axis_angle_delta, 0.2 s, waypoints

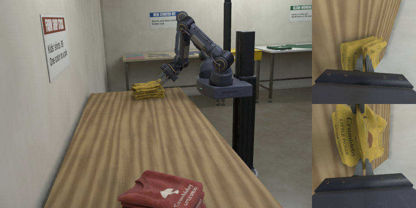R 441 -230 115, 74 11 -67, 67 0 74, 8. L 439 -91 113, 73 -10 -67, 68 1 74, 7. Base. Camera 691 2138 588, -9 -96 -27, -99 10 -5

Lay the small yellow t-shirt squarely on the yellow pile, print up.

right position: -0.9 0.0 -1.7; rotation: 0.47 -0.88 0.07 0.2; gripper: 0.5
left position: -0.9 0.0 -1.6; rotation: 0.46 -0.88 0.05 0.4; gripper: 0.5
base: 0.0 0.0 0.0
